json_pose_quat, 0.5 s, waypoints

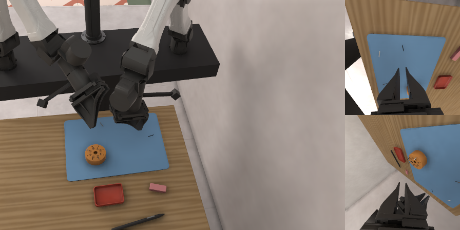R 397 -71 912, 81 40 -43, -58 43 -69, 14. L 388 74 858, 10 -14 -99, 99 9 9, 16. Camera 1024 -131 1732, -58 28 -77, 28 95 14
{"right": {"position": [0.397, -0.071, 0.912], "rotation": [0.521, -0.522, 0.666, -0.110], "gripper": 0.014}, "left": {"position": [0.388, 0.074, 0.858], "rotation": [0.083, 0.674, 0.734, -0.016], "gripper": 0.016}}

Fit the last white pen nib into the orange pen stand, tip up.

{"right": {"position": [0.373, -0.077, 0.889], "rotation": [0.553, -0.604, 0.545, -0.179], "gripper": 0.013}, "left": {"position": [0.342, 0.081, 0.842], "rotation": [0.046, 0.774, 0.631, -0.015]}}
